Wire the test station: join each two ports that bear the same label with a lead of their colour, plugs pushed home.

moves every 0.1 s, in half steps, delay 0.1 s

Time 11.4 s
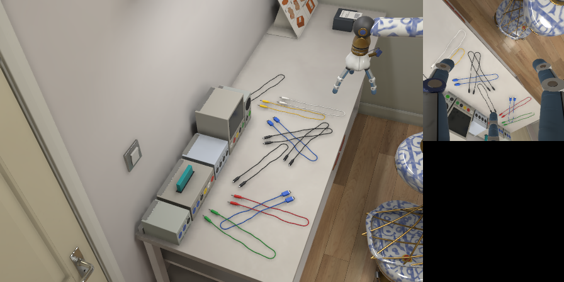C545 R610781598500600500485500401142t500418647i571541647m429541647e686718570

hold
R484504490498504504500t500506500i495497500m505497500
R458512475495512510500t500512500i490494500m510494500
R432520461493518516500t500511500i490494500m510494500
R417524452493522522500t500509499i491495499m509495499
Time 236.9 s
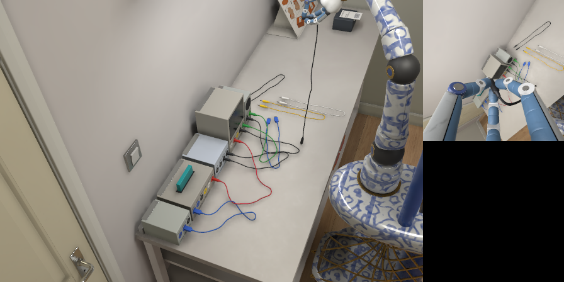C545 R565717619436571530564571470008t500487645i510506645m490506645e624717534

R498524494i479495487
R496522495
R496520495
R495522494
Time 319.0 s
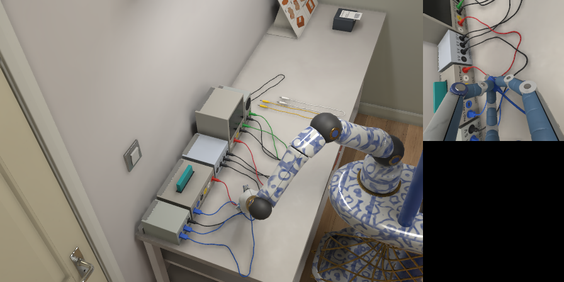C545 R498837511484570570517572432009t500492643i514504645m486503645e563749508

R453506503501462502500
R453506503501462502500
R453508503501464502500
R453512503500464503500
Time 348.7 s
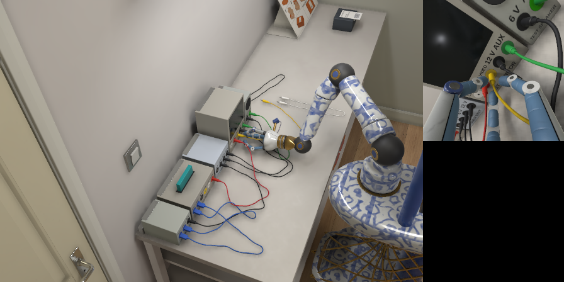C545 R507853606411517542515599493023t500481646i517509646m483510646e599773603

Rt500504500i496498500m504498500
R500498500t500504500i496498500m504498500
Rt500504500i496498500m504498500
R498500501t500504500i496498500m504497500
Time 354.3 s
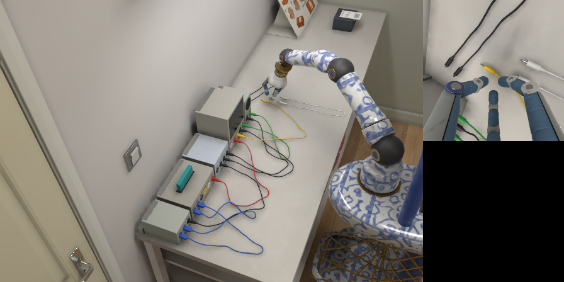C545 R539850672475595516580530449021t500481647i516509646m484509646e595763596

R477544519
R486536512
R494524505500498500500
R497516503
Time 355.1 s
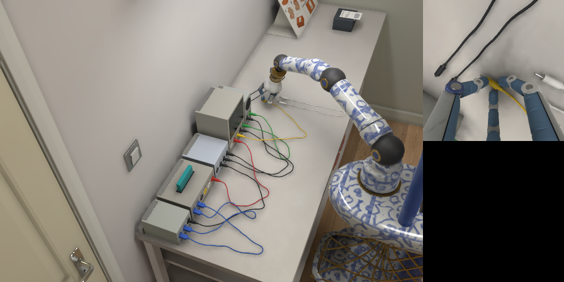C545 R535860676476596515582528450020t500482646i516509646m484509646e590776600

R494502502
R496504501
R497504500
hold
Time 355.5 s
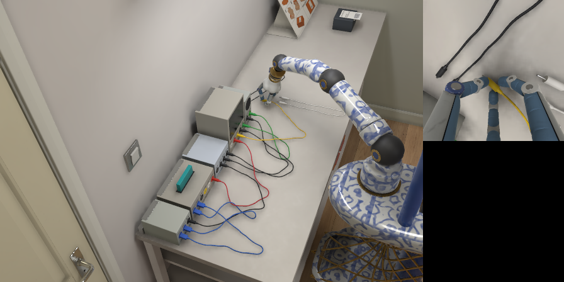C545 R534860677476596515582528450020t500482646i516509646m484509646e589778600

Rt500498501
hold
Ri498499500m502499500
R498504501503500503500t500499500i496498500m504498500
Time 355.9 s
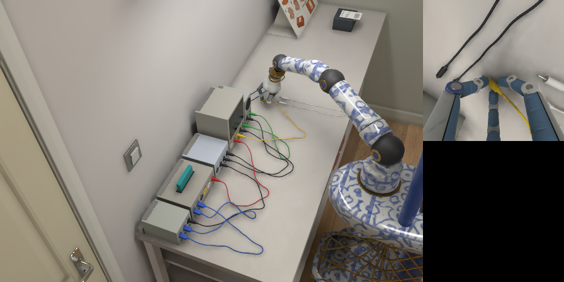C545 R534860677476596515582528450021t500482646i516509646m484509646e589778600

R496504501505500506500
R497506500506500510500i496498500m504498500
R497506500506500513500i501500500m499500500
R498506501506500510500t500503499i497498498m503498498
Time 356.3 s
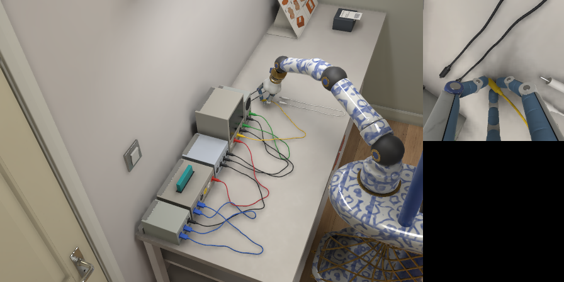C545 R533861677471594519580535451016t500481646i512507646m488507646e591775600

R498504501505500509500t500507498i493496496m507496496
R500500500t500508497i490495495m510495495
R500496500
hold
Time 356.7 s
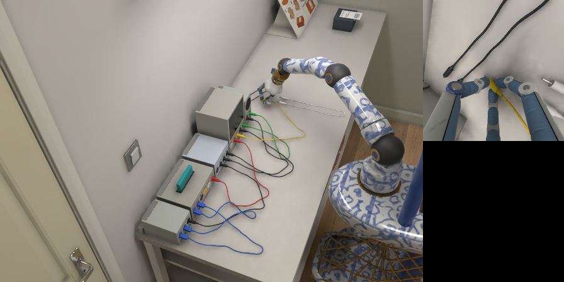C545 R533861677466592521578540452012t500484645i511506645m488506645e594772600

hold
Rt500504498i490496495m510497495
hold
R500498500t500505498i488495494m512496494
R500490500t500509496i483493490m517493490e507496499
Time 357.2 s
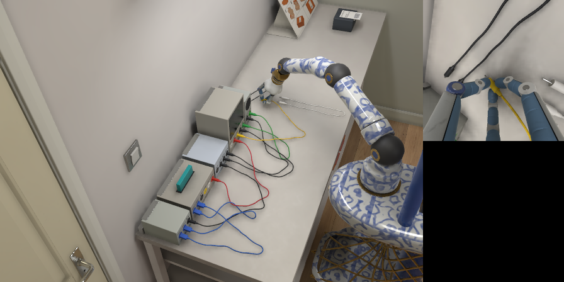C545 R533860677466592521578540452011t500485645i511505645m488505645e594771600

R502480499i482493490m518493490e510490499
R502470496501500502500i482493489m518493489
R499460490
R499448472503500503500
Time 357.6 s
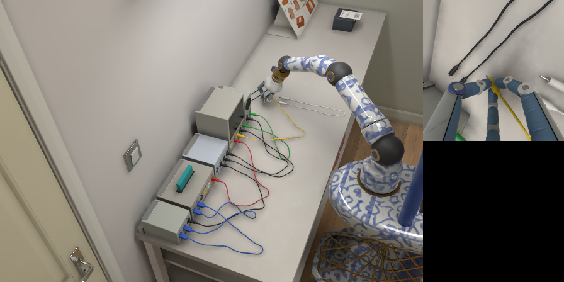C545 R533856677465591522578541452008t500488644i511505645m489505645e596769599

R499440453504498505500i481494489m518494489
R500438429504498507500t500506497
R500444411504498507500m519494489
R498450402504498507500
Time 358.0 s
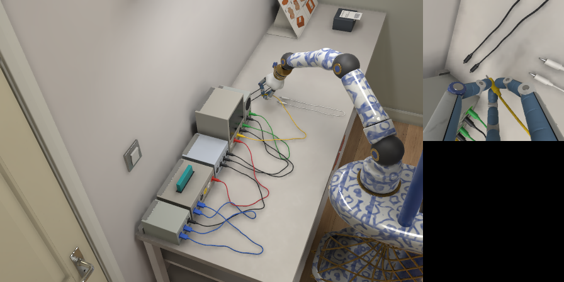C545 R533844667462589524577545454008t500488644i511505645m489505645e600754592

R497456398504498507500i481494489m519495489
R491464394502498509500
R486470391502496509500i480495489
R480476393504496507500
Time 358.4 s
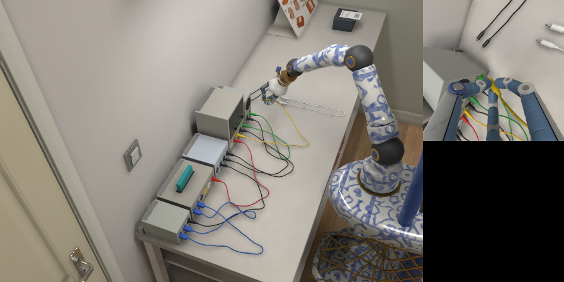C545 R532835645456586527574552457008t500488644i511505645m489505645e605736577

R474480396504498507500m520495489
R467486397502498509500t500505497i480494488
R461492396502496509500
R457496397504496507500t500504498i480495488m520495488
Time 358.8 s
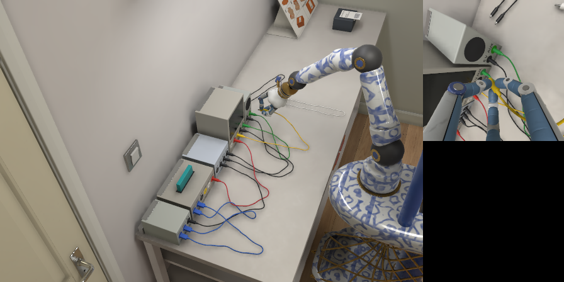C545 R526830622450581529571558460008t500488644i511506645m489506645e606728564

R456500399504498507500
R454500400504498507500
R454500400504498507500
R453500398504498507500e473496447
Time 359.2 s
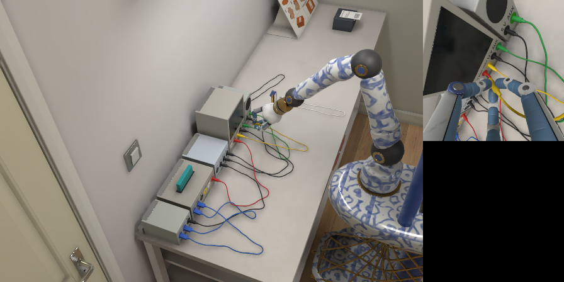C545 R516830600445577531568563463008t500488644i511506645m489506645e601724551

R453500398502498509500t500503499e474498451
R455504401504498507500i479495488m521495488e473502452
R453506398505496509500e471506454
R453512398505498509500
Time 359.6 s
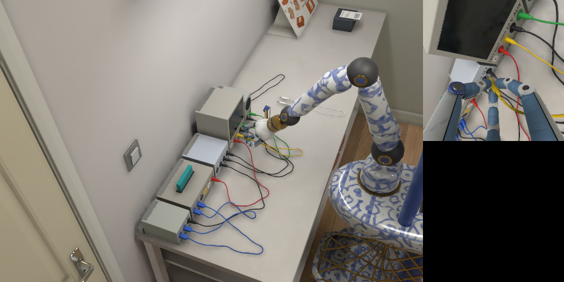C545 R505830579440573532565568466008t500488644i511506645m489506645e595724540

R451514400503498510500i479496488
R451522402503498510500t500503499m521496488
R451528405505498509500t500502499
R451532405504496507500m520496488
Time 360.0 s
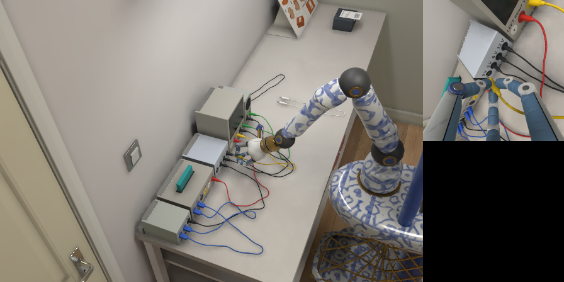C545 R495833557434567534560574469008t500488644i510506645m489506645e587727532

R451538408502496509500m520496489
R449544415503498510500
R447548422503498510500m521496488
R449548443504498507500
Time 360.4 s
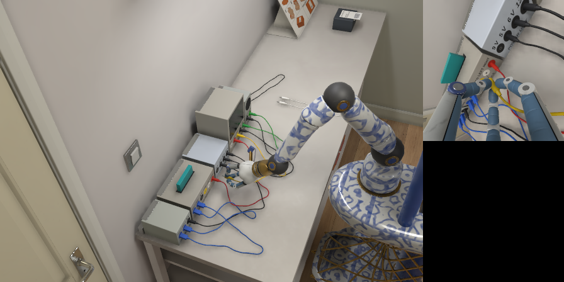C545 R483841538430562535556578473008t500488644i510506645m489506645e574736524

R453546466502498506500t500501500i479496488
R461538488501498504500
R473528502501498504500e474530494
R487514506
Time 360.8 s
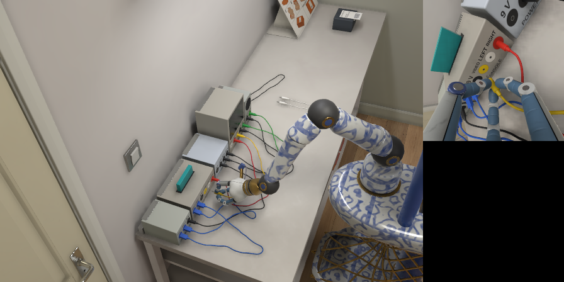C545 R473851529427558535553581475008t500488644i510506645m490506645e562747520

hold
hold
hold
R495496504499500498500
